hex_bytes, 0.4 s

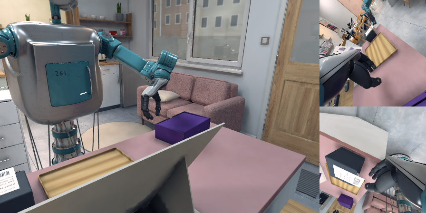R -493 345 448, 92 2 39, -5 100 7, 24, tips 15 28 125, 21 66 125, 4 66 126. L -20 271 739, 14 98 -11, 64 0 77, 31, tips 15 -23 124, 21 -70 125, 4 -70 125. Base. Camera 1223, 1 31 95, 100 -2 0

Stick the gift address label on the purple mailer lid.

7FA8118DB800800800C17800800800800800800800800800800800800800800800AB9800800800800800800800800800800800800
